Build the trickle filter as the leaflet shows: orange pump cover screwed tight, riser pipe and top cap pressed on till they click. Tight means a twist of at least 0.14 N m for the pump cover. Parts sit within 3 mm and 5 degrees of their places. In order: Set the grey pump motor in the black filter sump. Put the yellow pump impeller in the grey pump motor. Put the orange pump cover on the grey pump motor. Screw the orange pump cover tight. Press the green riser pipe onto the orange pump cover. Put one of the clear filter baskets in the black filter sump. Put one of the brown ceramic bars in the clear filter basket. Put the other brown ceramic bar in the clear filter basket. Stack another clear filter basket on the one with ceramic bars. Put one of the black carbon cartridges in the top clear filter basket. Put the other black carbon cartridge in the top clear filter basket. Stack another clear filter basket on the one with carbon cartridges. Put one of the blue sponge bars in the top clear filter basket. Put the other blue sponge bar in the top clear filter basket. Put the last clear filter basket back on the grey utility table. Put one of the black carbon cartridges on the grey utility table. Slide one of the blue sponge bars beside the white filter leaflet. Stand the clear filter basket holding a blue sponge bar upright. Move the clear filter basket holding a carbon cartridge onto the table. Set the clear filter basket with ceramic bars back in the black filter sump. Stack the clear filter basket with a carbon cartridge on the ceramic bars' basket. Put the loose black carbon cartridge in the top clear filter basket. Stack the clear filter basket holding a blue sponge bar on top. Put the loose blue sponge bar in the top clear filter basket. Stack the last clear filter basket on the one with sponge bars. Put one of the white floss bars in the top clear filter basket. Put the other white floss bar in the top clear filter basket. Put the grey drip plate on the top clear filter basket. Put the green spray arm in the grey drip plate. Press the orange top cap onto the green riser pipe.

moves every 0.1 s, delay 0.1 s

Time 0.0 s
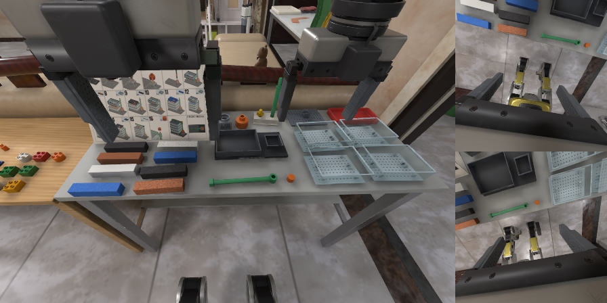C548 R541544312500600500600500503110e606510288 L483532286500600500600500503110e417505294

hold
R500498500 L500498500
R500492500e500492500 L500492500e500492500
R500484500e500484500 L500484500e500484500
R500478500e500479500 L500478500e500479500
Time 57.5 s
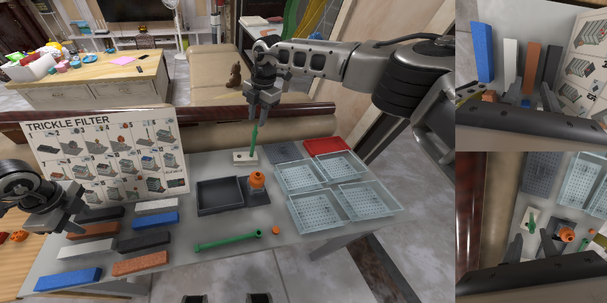C548 R526588365500600500564500423036e568524307 L401619290501600500490500600039e372531235

L486514496
L496512499
hold
L500501500
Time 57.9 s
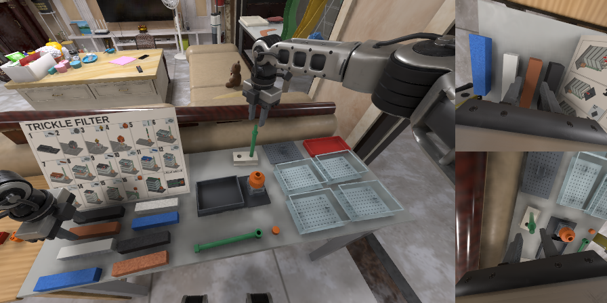C548 R526588365500600500564500423036e568524307 L395624289500600500485500599039e372531232

hold
hold
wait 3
R500506499
R500512498
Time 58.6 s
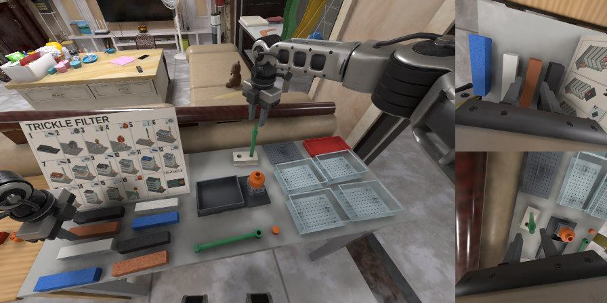C548 R526588365500600500564500423036e568524307 L395624289500600500485500599039e372531233

R501519499
R501523500
R500520500
R500512500
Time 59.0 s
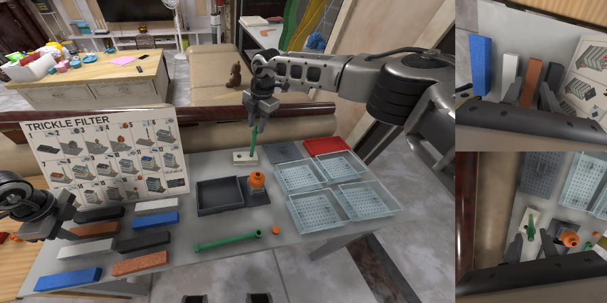C548 R527596364500600500564500423036e568528307 L395624289500600500485500599039e372531232

R500505500
hold
hold
R500500500500500500464
hold
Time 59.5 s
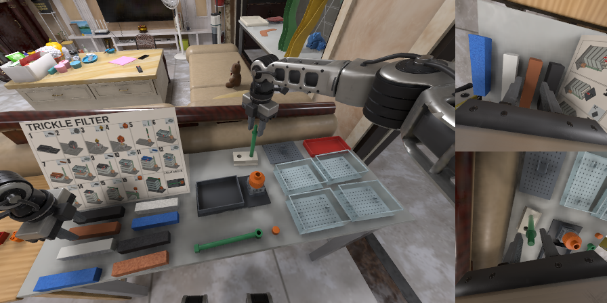C548 R526598364500600500564500423036e568530307 L395624289500600500485500599039e372531233

hold
hold
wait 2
R500494500
R500486500
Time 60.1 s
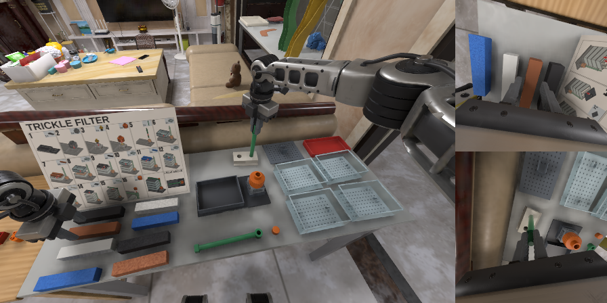C548 R526598364500600500564500423011e568530307 L395624289500600500485500599039e372531233

R500473499
R500463495
R500461483
R499466470
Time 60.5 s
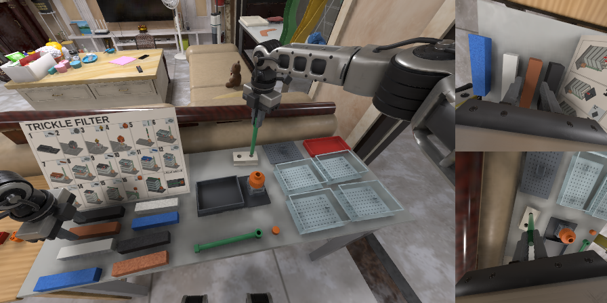C548 R527588364500600500564500423011e570524306 L396624289500600500485500599039e372531232

R500472459
R500476453
R500478450
R499479451e524483486
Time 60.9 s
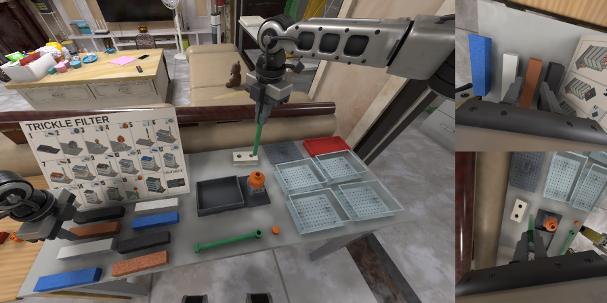C548 R526575348500600501564501423011e583516302 L395624289500600500485500599039e372531233

R499484457e516485489
R500491465
R500501479
R500509491
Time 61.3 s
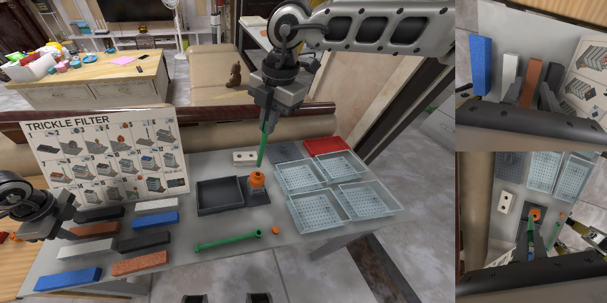C548 R526568329500600501564501423011e591510297 L396624289500600500485500599039e372531232

hold
R500503499
hold
hold
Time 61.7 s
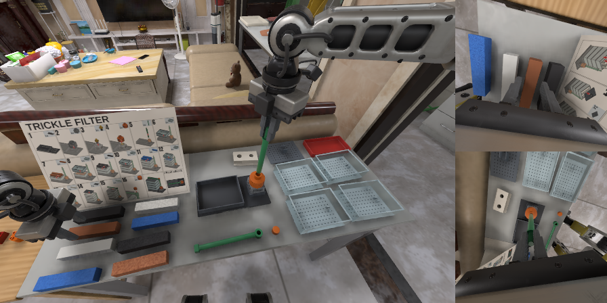C548 R526570327500600500564500423011e592511297 L395624289500600500485500599039e372531232

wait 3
R500505501
R500509501
R500510500
R500508500
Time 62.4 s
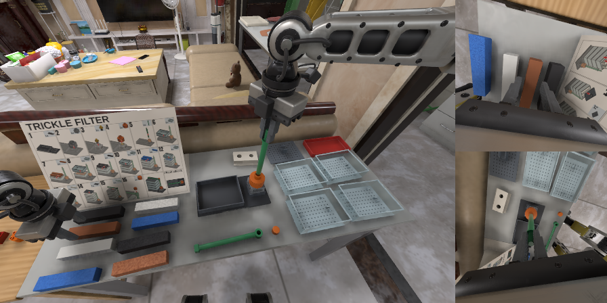C548 R526572327500600500564500423011e592512297 L395624289500600500485500599039e372531232

R500505500
hold
hold
hold
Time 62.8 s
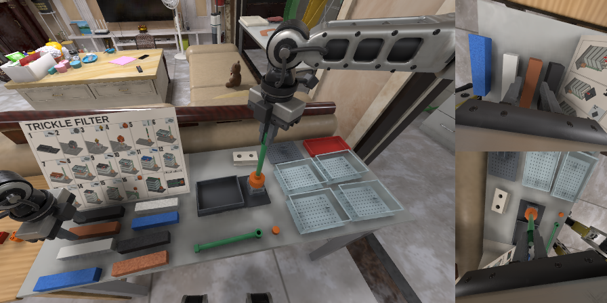C548 R526574327500600500564500423011e592513298 L395624289500600500485500599039e372531232

R500503500
R500507500
R500508500
R500507500
R500507500
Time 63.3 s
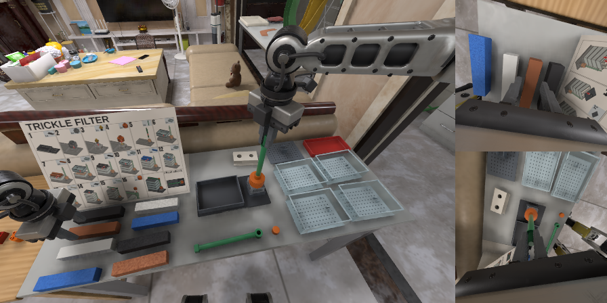C548 R526577327500600500564500423011e592514298 L395624289500600500485500599039e372531232

R500507500
hold
hold
R500504500
R500502500
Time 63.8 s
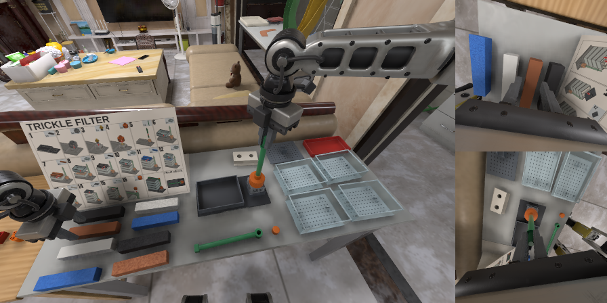C548 R526577327500600500564500423011e592514298 L395624289500600500485500599039e372531233

R500499500
R501497500
hold
hold
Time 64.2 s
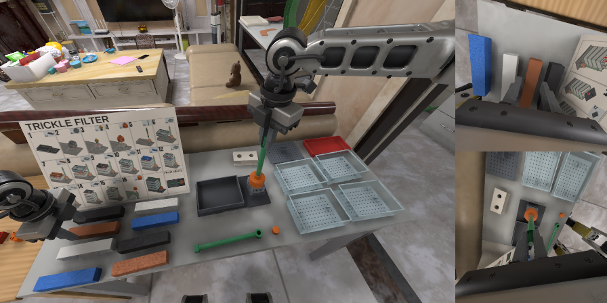C548 R526577327500600500564500423011e592514298 L395624289500600500485500599039e372531232

hold
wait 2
R500501500
R500502500
R500502500
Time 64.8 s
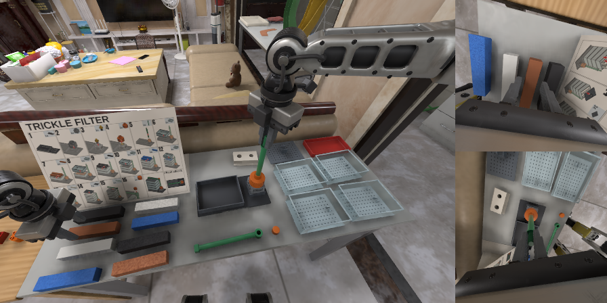C548 R526577327500600500564500423011e592514298 L395624289500600500485500599039e372531232

hold
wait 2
R500501500500500500519
hold
hold
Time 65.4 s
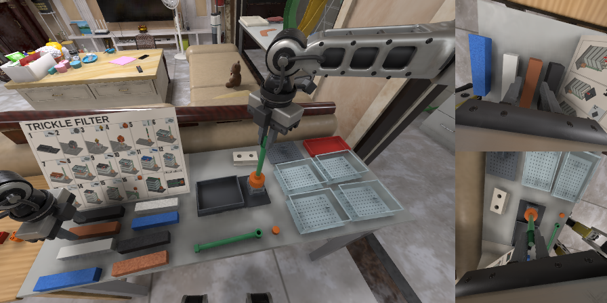C548 R526577327500600500564500423029e592514298 L395624289500600500485500599039e372531232

hold
R500499500
R500494500
R500487500
R500476500
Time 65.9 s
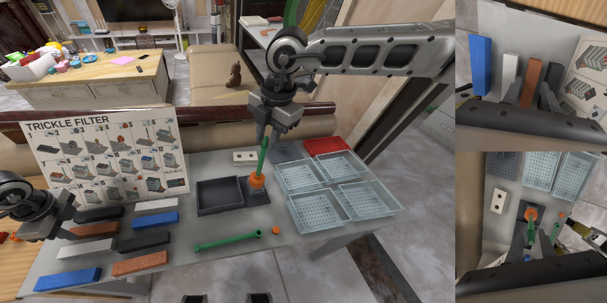C548 R526577327500600500564500423030e592514298 L395624289500600500485500599039e372531232

R503469498500501500500
R513477491500503500500
R524492483500505500492e524493483
R533505477500507500500
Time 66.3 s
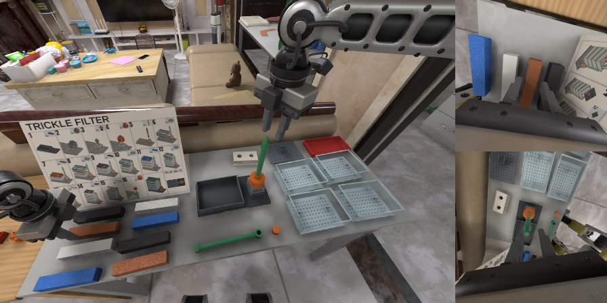C548 R530566324500600500561500421028e595510295 L396624289500600500485500599039e372531232

R538513473500508500500
R540518471499509500500
R540520471499509500500
R538523472500509499500
